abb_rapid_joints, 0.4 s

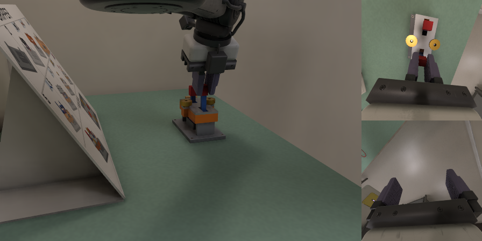R joints 111 11 -88 93 -66 87 22, 446 68 321, -4 14 -99, 88 -46 -10, 94. L joints 88 78 -95 119 -107 68 42, 472 398 111, 35 -2 -94, -5 -100 1, 16. Torso joints 258. Base. Camera -124 658 264, 89 -31 -33, -33 -94 1
T_ROB_R: MoveAbsJ [111.4,10.8,-87.7,93.1,-65.6,87.3,21.8], vmax, fine, tool0;
T_ROB_R: g_MoveTo 94.0;
T_ROB_L: MoveAbsJ [88.0,77.9,-95.2,119.4,-107.4,67.9,42.1], vmax, fine, tool0;
T_ROB_L: g_MoveTo 15.8;
Set_torso [257.8];
Set_base [0.0,0.0,0.0];

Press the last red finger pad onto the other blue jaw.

T_ROB_L: MoveAbsJ [88.3,78.1,-94.9,120.0,-107.4,68.8,43.4], vmax, fine, tool0;
T_ROB_L: g_MoveTo 0.0;
Set_base [-0.1,0.0,0.0];
